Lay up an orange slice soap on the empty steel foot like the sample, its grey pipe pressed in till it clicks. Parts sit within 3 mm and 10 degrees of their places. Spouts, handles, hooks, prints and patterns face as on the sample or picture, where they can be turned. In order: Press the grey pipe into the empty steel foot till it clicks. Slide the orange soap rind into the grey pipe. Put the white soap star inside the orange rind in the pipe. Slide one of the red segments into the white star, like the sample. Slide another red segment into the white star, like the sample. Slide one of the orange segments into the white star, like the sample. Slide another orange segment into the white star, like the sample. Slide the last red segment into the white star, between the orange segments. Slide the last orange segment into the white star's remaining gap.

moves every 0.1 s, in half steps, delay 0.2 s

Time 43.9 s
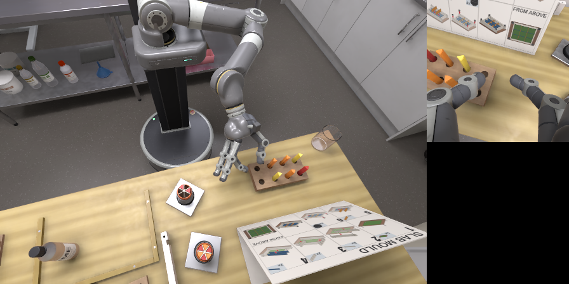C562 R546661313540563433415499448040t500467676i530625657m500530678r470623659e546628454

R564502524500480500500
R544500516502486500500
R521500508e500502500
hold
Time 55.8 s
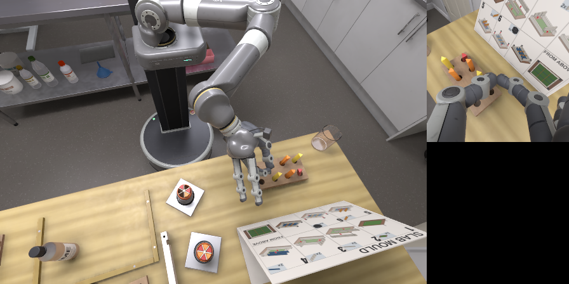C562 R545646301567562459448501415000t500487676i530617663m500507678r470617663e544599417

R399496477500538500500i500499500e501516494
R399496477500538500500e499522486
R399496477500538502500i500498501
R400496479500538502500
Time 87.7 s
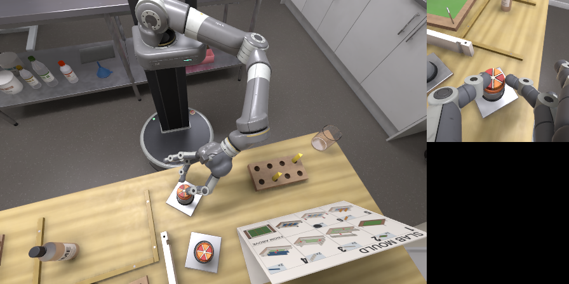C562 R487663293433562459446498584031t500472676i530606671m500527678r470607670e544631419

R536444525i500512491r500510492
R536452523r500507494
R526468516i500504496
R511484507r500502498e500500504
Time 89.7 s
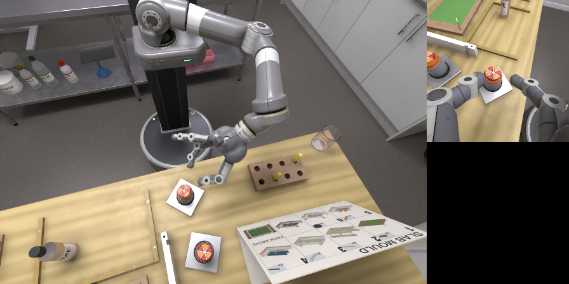C562 R495649298433562459446498584040t500467676i530624657m500531679r470625657e546624424

done
